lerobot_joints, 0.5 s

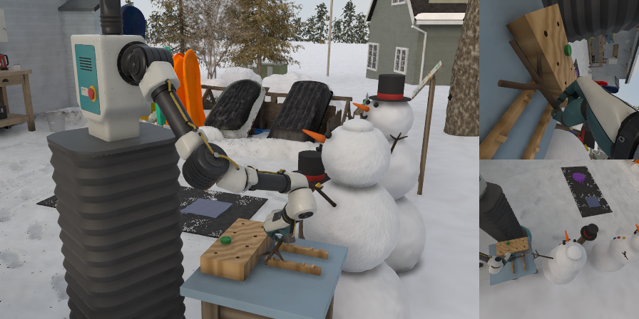R joints -6 44 77 94 -76 -150, 328 -396 794, 54 19 -82, -42 90 -7, 3, tips 15 33 124, 16 57 125, 6 45 64, -10 41 57, -22 41 52. Torso joints 460. Base. Camera -640 -1286 1451, 64 72 -28, 75 -66 0
{"j1.pos": -6.0, "j2.pos": 44.4, "j3.pos": 77.5, "j4.pos": 93.6, "j5.pos": -75.8, "j6.pos": -149.7, "grip.pos": 3, "thumb_x.pos": 15.1, "thumb_y.pos": 33.0, "thumb_z.pos": 124.1, "index_x.pos": 16.1, "index_y.pos": 57.0, "index_z.pos": 125.3, "middle_x.pos": 6.3, "middle_y.pos": 44.7, "middle_z.pos": 63.5, "ring_x.pos": -10.2, "ring_y.pos": 41.2, "ring_z.pos": 57.0, "little_x.pos": -21.6, "little_y.pos": 41.1, "little_z.pos": 51.6, "t1.pos": 459.7, "forward.pos": 0.0, "left.pos": 0.0, "turn_left.pos": 0.0}

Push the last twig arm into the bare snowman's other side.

{"j1.pos": -16.4, "j2.pos": 50.2, "j3.pos": 96.1, "j4.pos": 94.8, "j5.pos": -58.4, "j6.pos": -118.8, "grip.pos": 0, "thumb_x.pos": 17.2, "thumb_y.pos": 49.5, "thumb_z.pos": 118.9, "index_x.pos": 18.8, "index_y.pos": 40.7, "index_z.pos": 119.1, "middle_x.pos": 6.3, "middle_y.pos": 44.8, "middle_z.pos": 63.1, "ring_x.pos": -10.5, "ring_y.pos": 41.5, "ring_z.pos": 56.7, "little_x.pos": -21.6, "little_y.pos": 42.1, "little_z.pos": 50.6, "t1.pos": 459.7, "forward.pos": 0.2, "left.pos": 0.1, "turn_left.pos": 0.0}
